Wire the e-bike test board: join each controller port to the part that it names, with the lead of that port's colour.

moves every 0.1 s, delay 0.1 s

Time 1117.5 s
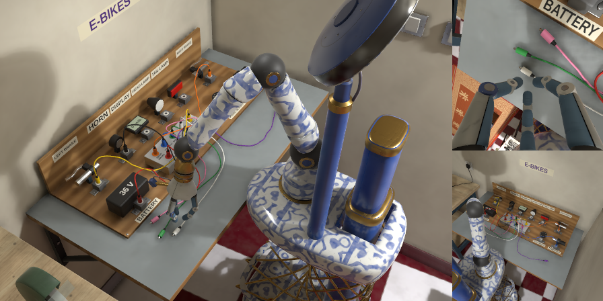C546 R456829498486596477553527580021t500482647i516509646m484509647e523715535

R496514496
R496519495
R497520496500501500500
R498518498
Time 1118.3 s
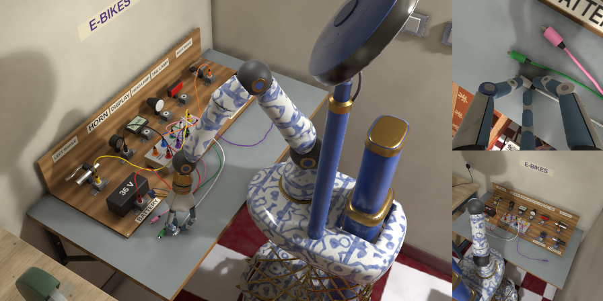C546 R454841496486596477554527580021t500482647i516509646m484509647e513720534

R498504497t500499500
R498504496
R498504496
Rt500499501
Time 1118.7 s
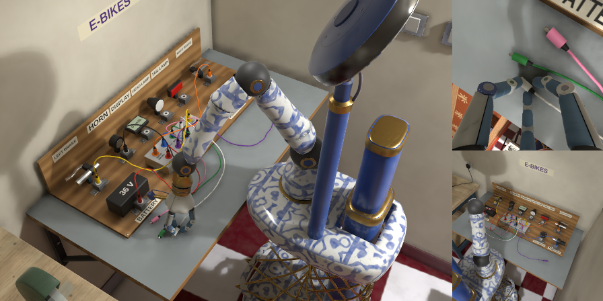C546 R453841495485596477554527580020t500482646i516509646m484509647e512721533

hold
hold
Rt500498502
Rt500498501i498499500m503498500
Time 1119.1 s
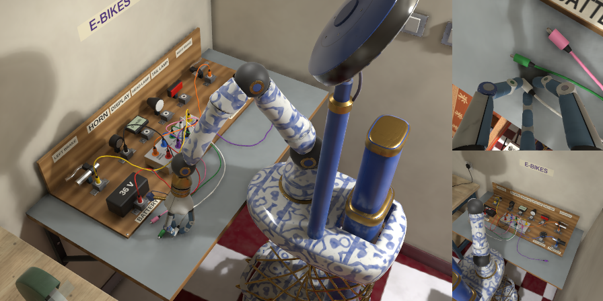C546 R453841495485596477554527580021t500482646i516509646m484509647e512721533

Ri496497500m505497500
hold
R500501500i496497500m505497500
Rt500501500i499500500m502499499
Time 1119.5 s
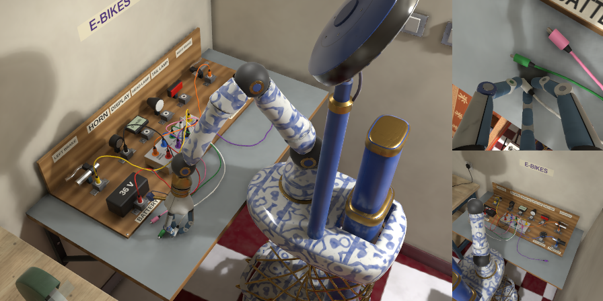C546 R453842495485596477554527580016t500481646i513507647m487507647e512721533

Rt500504498i495498497m506497496
Rt500506498i494497496m508496495
R501500500i494496496
Rt500506498i493496496m509495495
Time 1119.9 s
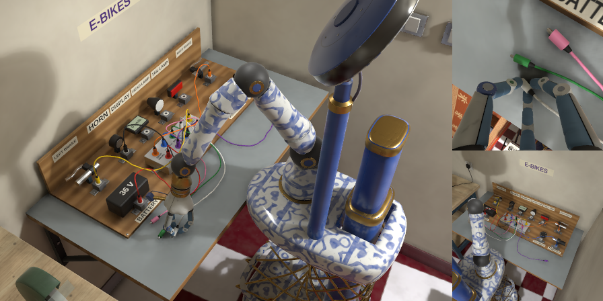C546 R453842495485596477554527580014t500482646i511506646m488507647e512721533

Rt500507498i492495496m510494495
R500500500t500508497i491495495m510493494
Ri490494495m511493494
Rt500509496i490494494m512493493
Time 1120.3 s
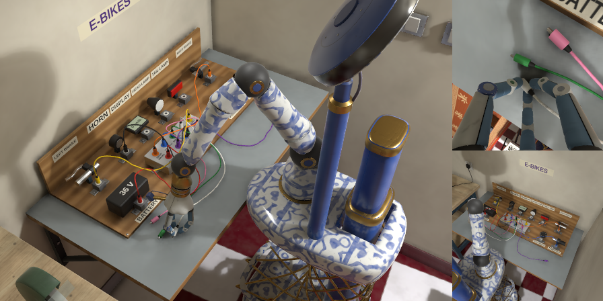C546 R453841495486596477554527580013t500482646i511506646m488506646e512721533

R501499500
R501497500
R500495501
R499495501i493497497m509493495
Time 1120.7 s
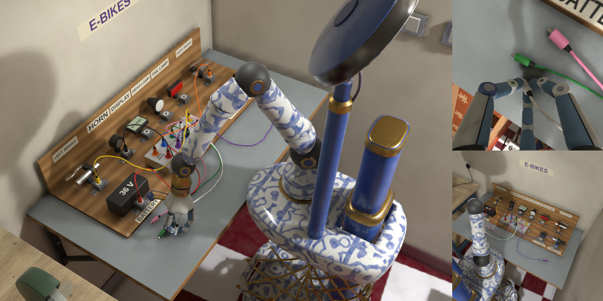C546 R453840495486596477554527580009t500484645i509504644m491506645e513720533

R500497500
hold
Ri493496496m508492495
hold
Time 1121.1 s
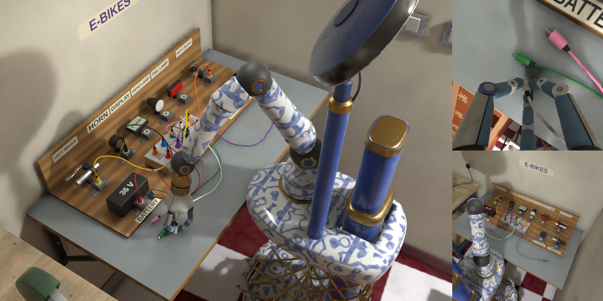C546 R453840495486596477554527580009t500483646i509505645m491506645e513720533

R500497501t500510495i491495495m510490493
R500486504t500515493i485492491m516488489
R501473508t500516492i485492490m516487488e518490508
R501462518
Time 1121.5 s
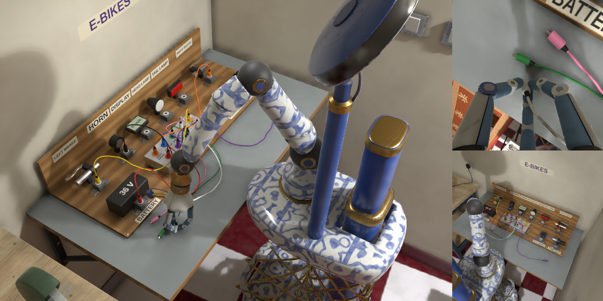C546 R453835496486596477554527580008t500484646i508504644m491506645e517717534

R500457528
R499458536501496501500i486492491m516487488
R498463542503492502500
R497469547505488502500
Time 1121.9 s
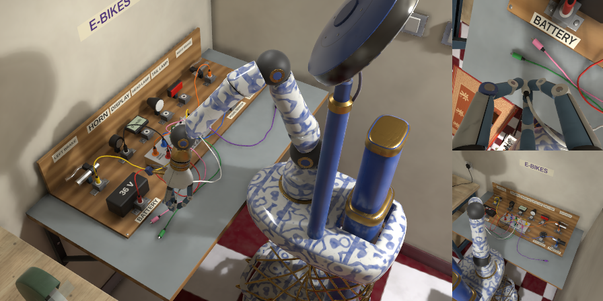C546 R453818509485596477550527582008t500484646i508504644m491505645e530712538

R497474550506484503500
R496478552507481503500
R495481553508480503500
R495485554509479503500t500516491i487492492m515486488
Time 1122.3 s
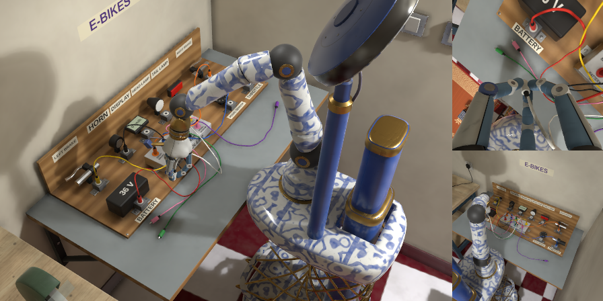C546 R452807530485597482527521594008t500484646i508504644m491505645e535711541

R494488555510477504500
R493491555510476503500
R493493555510476503500
R493496555510476502500t500515493i483491489m519489487
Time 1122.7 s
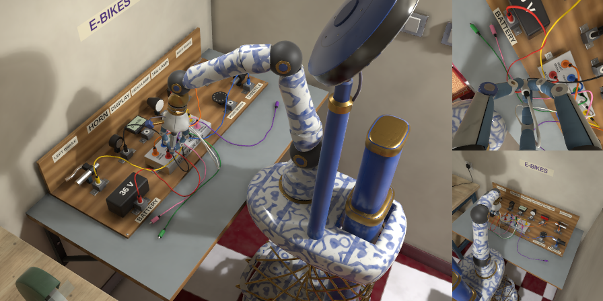C546 R449802554485598490493509599008t500484645i508504644m491505645e533712546

R493497555510475502500
R491500555510475501500
R491502555510476501500
R491505555510477501500
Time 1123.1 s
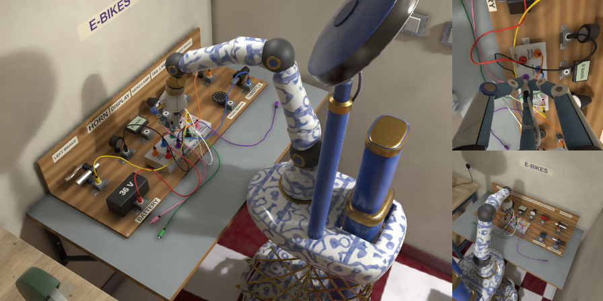C546 R446801579484599498457495590008t500484646i508504644m491506645e528715555

R491507554510477500500
R490511553509479500500e487517529
R489514552508480500500e486519531
R488519551508482499500e484522530
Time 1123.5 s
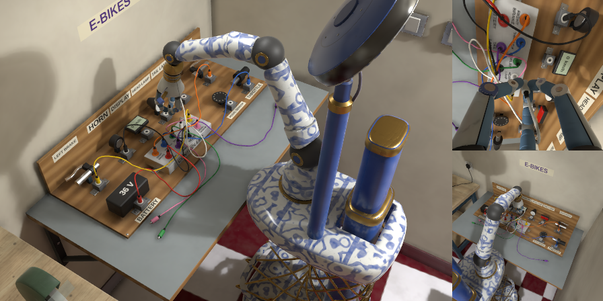C546 R442805602484599505430485570008t500484646i508504644m491506645e522723567

R488524548507485499500e483525528
R488531544505490500500
R488535538503495501500
R490533526
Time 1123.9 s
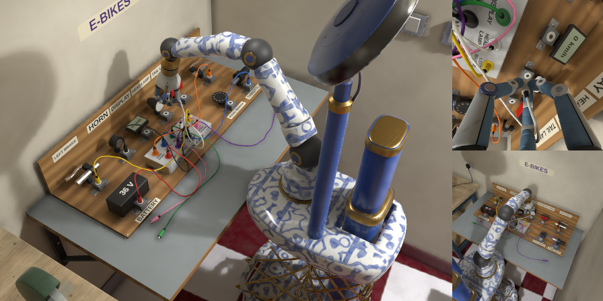C546 R437817623484598509418481554008t500484646i508504644m491506645e515735579

R493527513
R496515504
R499505500500500500500t500513493i486493491m516490489
Rt500511495i489494493m513492492
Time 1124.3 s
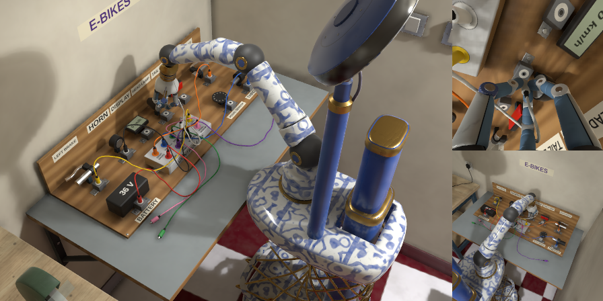C546 R434826628483598510418480553008t500484646i508504644m491506645e512740582

hold
hold
hold
R499502500500500499500
R499506500499500498500
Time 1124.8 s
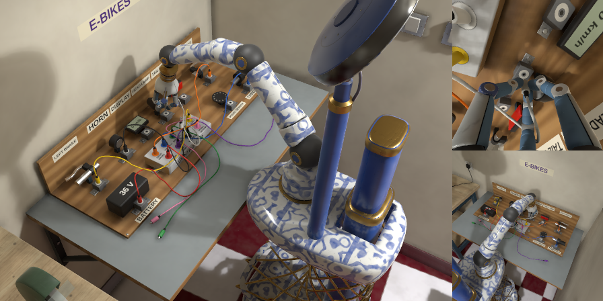C546 R435826628483598510418481553008t500483646i508504644m491506645e512740582

R499508500498500498500
R499507500498500498500
R499506499
R499505499
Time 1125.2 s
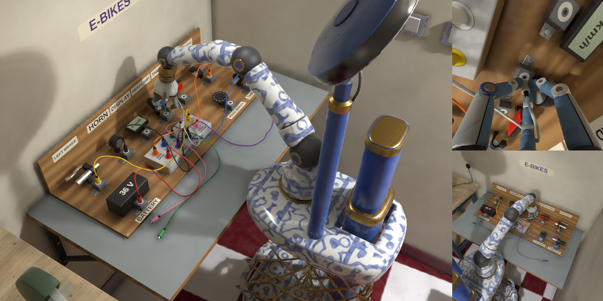C546 R434830628486599507417485554008t500483646i508504644m491506645e509743583

R500505500
R501506501t500512494i488494492m514491491
hold
R500504500t500514493i486492491m516489489
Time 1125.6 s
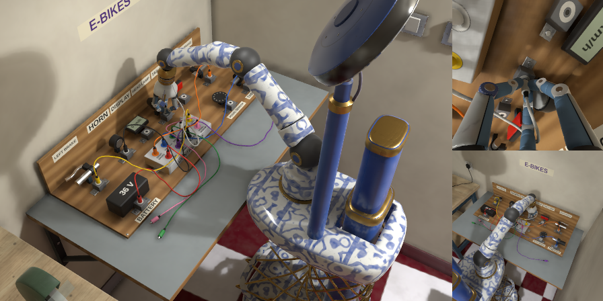C546 R434831628486599507417484554008t500484646i508504644m492506645e509744584

Rt500515493i484491490m518488488
Rt500516492i483491489m519488487
R500504501t500519490i480489486m522486484
R500507501t500522487i476486481m526483479
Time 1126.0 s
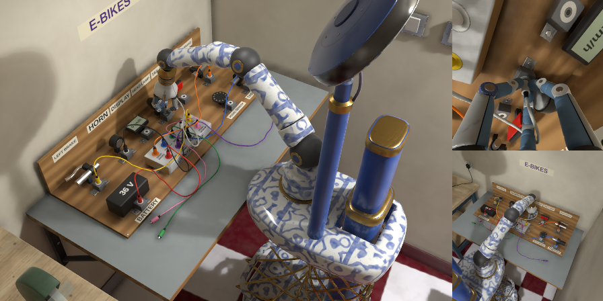C546 R434831628486599508417484554007t500484646i508504644m492507645e509744584

R500511501t500523486i475486480m526482478
R500513501i478487482
R500515502
R500508503500500500500t500517490i481493486m517483483
